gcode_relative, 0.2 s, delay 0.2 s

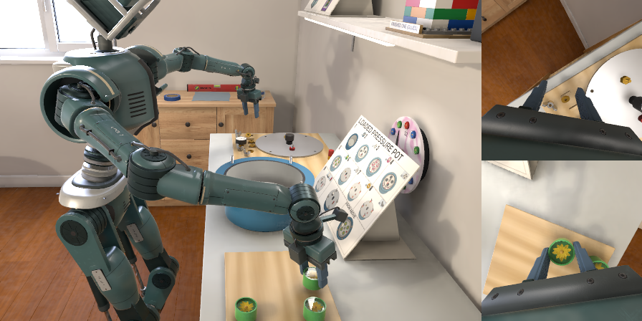R 618 -349 51, 19 17 -97, 70 -72 1, 45. L 377 726 105, 11 18 -98, 82 -57 -1, 56. Base. Camera 534 -1089 635, -10 91 -39, 99 12 1

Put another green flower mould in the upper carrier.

T1 G91 G1 X-18.2 Y38.9 Z23.4 A-0.1 B-0.1 C8.5 S42.0
